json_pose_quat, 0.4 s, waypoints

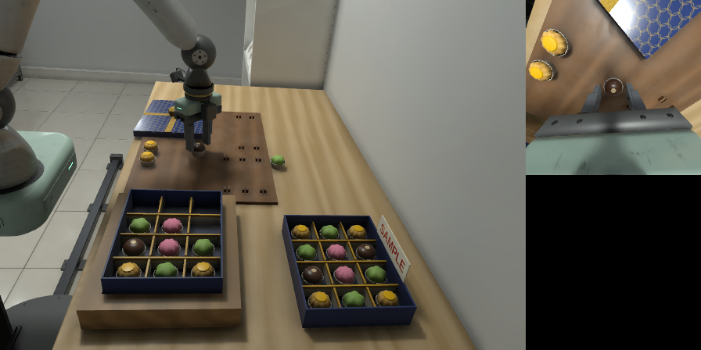R 450 130 42, 0 0 -100, 70 71 0, 45. Base. Camera 491 -796 528, 12 84 -52, 99 -8 8
{"arm": {"position": [0.450, 0.130, 0.042], "rotation": [0.000, -0.380, -0.925, 0.000], "gripper": 0.045}, "base": [0.000, 0.000, 0.000]}

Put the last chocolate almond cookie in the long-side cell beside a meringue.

{"arm": {"gripper": 0.037}}
